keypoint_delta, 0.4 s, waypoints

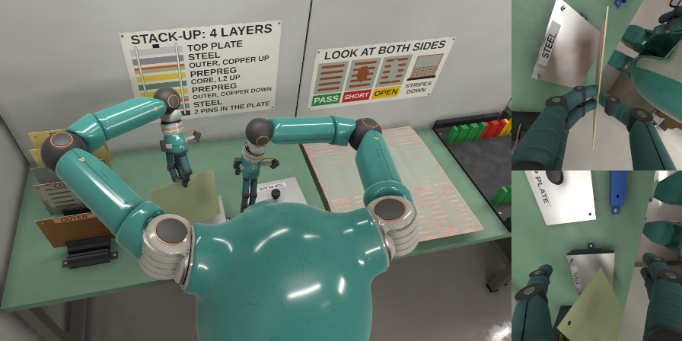R -11 930 741, -18 98 -3, 21 1 -98, 126, tips 0 -75 146, 12 74 147, -12 74 147. L -182 882 729, 15 87 -48, 60 -46 -66, 0, tips 0 9 145, 12 -5 146, -12 -6 146. Base. Camera 1115, 2 75 66, 100 -3 0

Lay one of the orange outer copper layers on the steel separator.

R500500500500499500500499500i500500500m500500500 L514561543487465454505473456t500490496i500509496m500509496 B500500500
